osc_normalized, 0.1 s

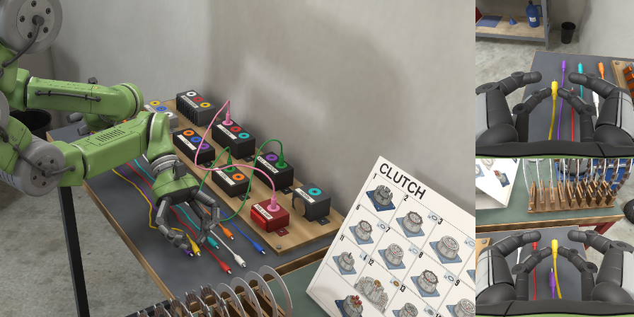R 328 -309 73, -6 -82 -57, -100 7 1, 36, tips 18 -26 131, 18 26 130, -18 11 144, -18 -12 143. L 329 256 74, -6 82 -57, 100 7 0, 36, tips 18 26 131, 18 -26 130, -18 -11 145, -18 11 145. Base. Camera -161 -1246 904, 45 72 -52, 85 -53 1

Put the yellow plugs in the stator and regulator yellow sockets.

[0.008, 0.015, 0.005, 0.009, -0.006, -0.007, 0.42, 0.000, 0.000, 0.000, 0.000, 0.000, 0.000, 0.000, 0.000, 0.000, 0.000, 0.000, 0.000, 0.007, 0.002, 0.005, -0.008, -0.006, 0.007, 0.42, 0.000, 0.000, 0.000, 0.000, 0.000, 0.000, 0.000, 0.000, 0.000, 0.000, 0.000, 0.000, 0.000, 0.000, 0.000]
